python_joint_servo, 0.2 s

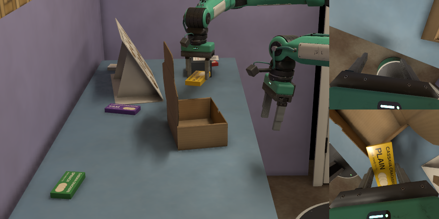R joints 85 37 -90 93 86 -87 -3, 625 -177 154, 0 0 -100, 87 -50 0, 56. L joints 87 61 -96 122 75 -79 62, 514 277 151, 17 0 -99, -1 -100 0, 86. Torso joints 634. Base. Camera 1005 1595 727, -13 -92 -36, -99 16 -4
right.servo_j([1.484, 0.645, -1.576, 1.631, 1.496, -1.516, -0.058])
right.gripper.move(0.056)
left.servo_j([1.526, 1.064, -1.681, 2.131, 1.315, -1.373, 1.090])
left.gripper.move(0.086)
torso.move(0.634)
base.move(0.000, 0.000, 0.000)

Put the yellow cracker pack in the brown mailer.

right.servo_j([1.474, 0.520, -1.575, 1.553, 1.486, -1.516, -0.158])
right.gripper.move(0.053)
left.servo_j([1.516, 1.064, -1.687, 2.129, 1.302, -1.362, 1.092])
torso.move(0.641)
